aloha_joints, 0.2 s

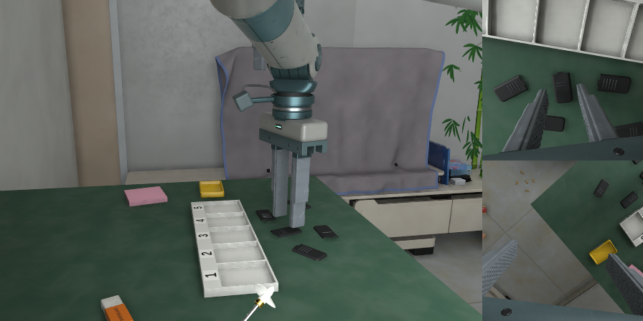R joints 107 5 -90 71 -74 97 -113, 643 53 272, 0 0 -100, 0 100 0, 128. L joints 106 53 -122 128 85 -69 -42, 470 277 33, 0 0 -100, 91 -42 0, 42. Torso joints 603. Camera 117 867 307, 59 -77 -25, -79 -61 1
[1.848, 0.923, -2.135, 2.235, 1.486, -1.205, -0.728, 0.33, 1.870, 0.085, -1.571, 1.243, -1.297, 1.689, -1.966, 1.00, 0.603]

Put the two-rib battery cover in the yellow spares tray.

[1.828, 0.924, -2.141, 2.229, 1.463, -1.193, -0.735, 0.33, 1.870, 0.085, -1.571, 1.244, -1.297, 1.689, -1.966, 1.00, 0.603]
